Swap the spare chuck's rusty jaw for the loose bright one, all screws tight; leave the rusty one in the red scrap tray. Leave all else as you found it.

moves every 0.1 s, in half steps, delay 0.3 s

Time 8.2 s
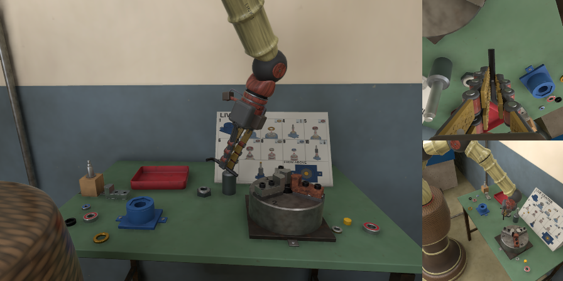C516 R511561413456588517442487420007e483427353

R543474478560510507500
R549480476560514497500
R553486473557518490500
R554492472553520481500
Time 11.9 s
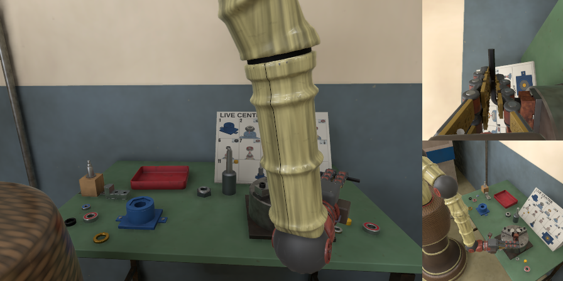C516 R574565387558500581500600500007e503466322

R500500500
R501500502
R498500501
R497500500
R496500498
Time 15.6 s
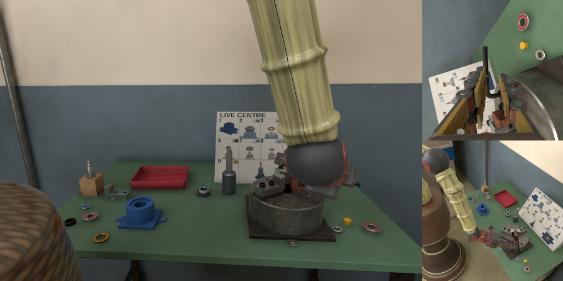C516 R572566383546558567466581453014e492431322

R500496500476500518500
R498496501478498517500
R496498501479498516500
R494498502482500513500
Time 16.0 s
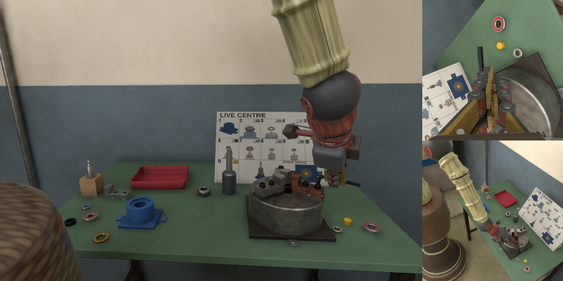C516 R572564383534581548453559435000e493422328

R494498502482500513500
R496496498482500513500
R498496497481500512500
R497498500476500515500
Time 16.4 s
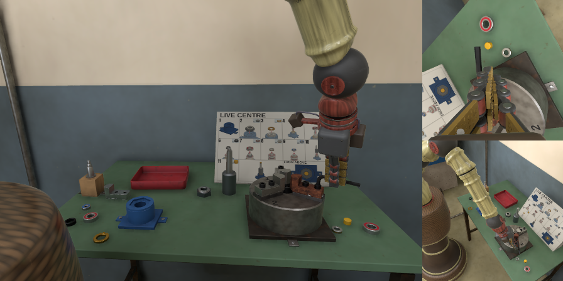C516 R572564384525590536448544427000e495419333

R496498501467500522500
R499498498463500525500
R499498498468500521500
R496498495476500515500
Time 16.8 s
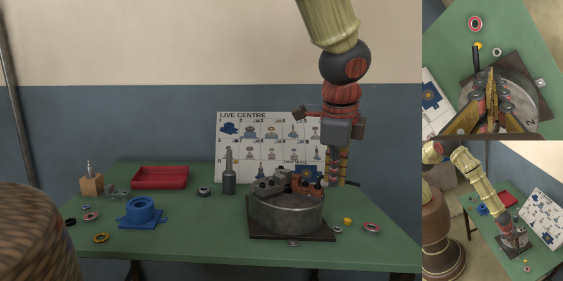C516 R572564384512598518444521420000e497423338

R495496496488500507500
hold
R496496498500500500500
hold
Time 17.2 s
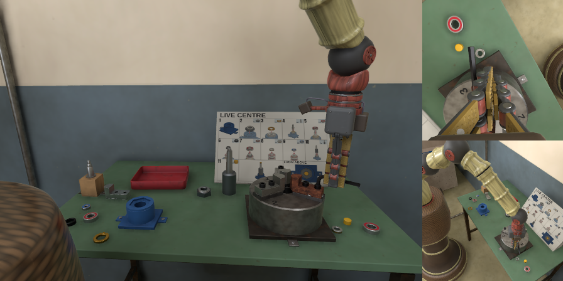C516 R572565384500600500443500418000e499429343

hold
hold
R510498503
R521498504
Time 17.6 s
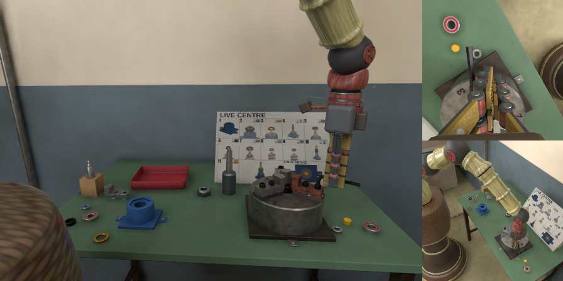C516 R572565384500600500443500418000e499430344

R523496508
R517496510
R512494513500500500500
R512494516
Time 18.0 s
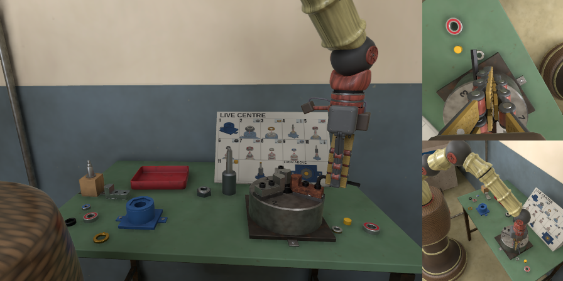C516 R575565385500600500443500418000e501433344

R513496525
R513496535
R507496550
R493496565
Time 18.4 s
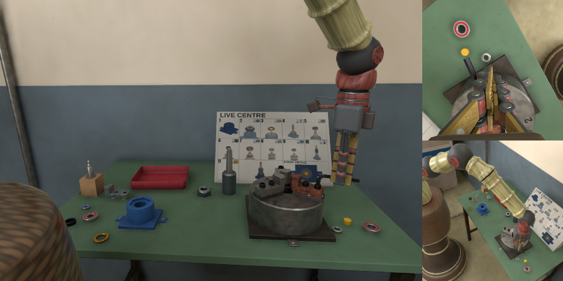C516 R579565389500600500443500418000e503437346

R462494573
R428492568
R403492530
R395494483
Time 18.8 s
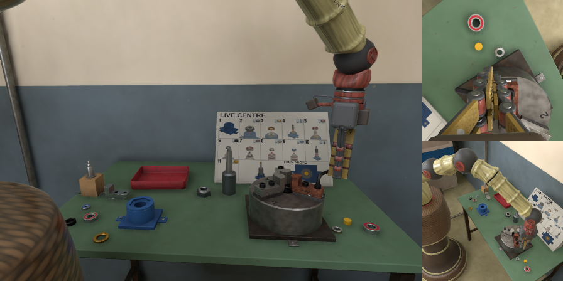C516 R578565403499600499443499418000e501441353

R418494436
R452496406
R502498396
R548498407
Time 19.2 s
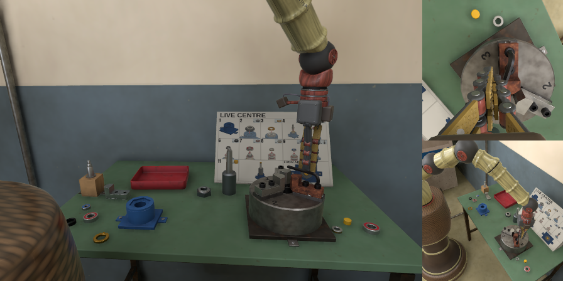C516 R558564402501600500443500418000e492428353

R584498445
R600500488
R591498539
R564496577
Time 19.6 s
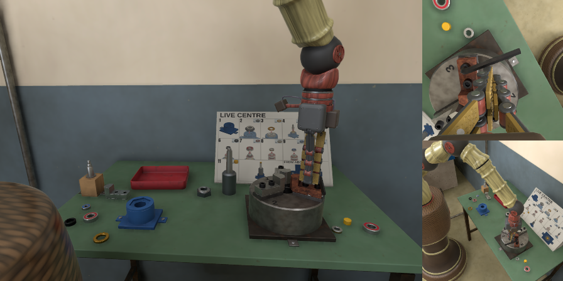C516 R563564384500600501442500418000e497427344

R516494598
R470494600
R426492572
R401492534
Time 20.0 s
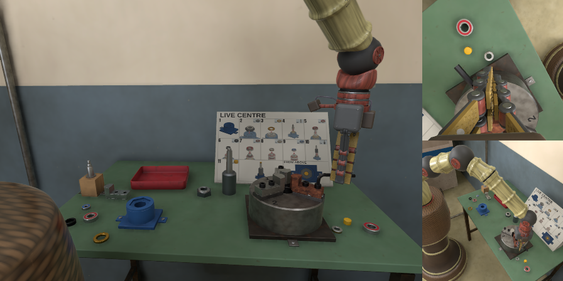C516 R581565395499600500442499418000e503441350

R398492481
R415494439
R455496406
R501498394
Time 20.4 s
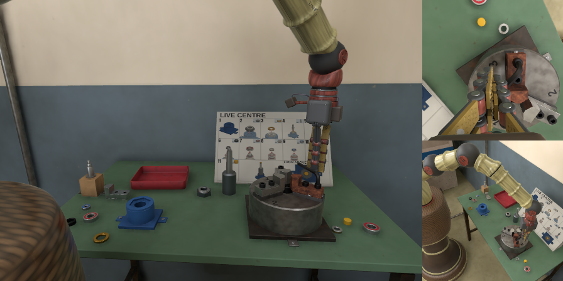C516 R565564407500600499443500418000e493432355

R550498410
R584498442
R598496492
R592496536
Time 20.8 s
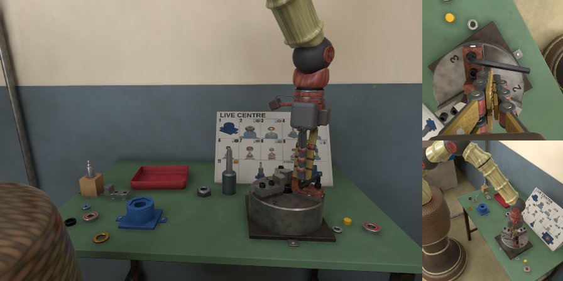C516 R559564388500600501443501418000e494425345

R560494577
R520496597
R469494595
R429492575
